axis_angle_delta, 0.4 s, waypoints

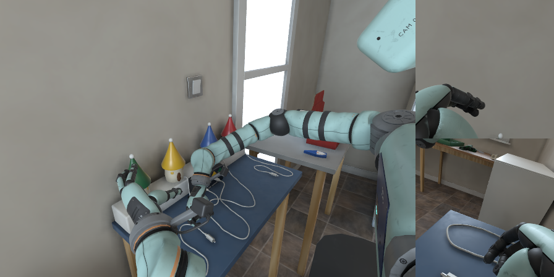R 488 3 46, -47 10 -88, 21 98 -1, 13, tips 14 21 91, 14 57 91, 5 36 62. L 478 170 300, 44 -87 -22, -86 -33 -40, 81, tips 13 10 103, 18 -89 104, 3 -89 105. Base. Camera 191 399 533, 53 -76 -39, -83 -56 -3

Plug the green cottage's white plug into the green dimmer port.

right position: -2.5 0.6 -4.8; rotation: 0.22 -0.62 -0.76 0.7; gripper: 1.3; thumb: 0.0 0.0 0.0; middle: 0.0 0.0 0.0
left position: 0.0 0.0 0.0; rotation: -0.93 -0.38 0.03 0.1
base: 0.0 0.0 0.0
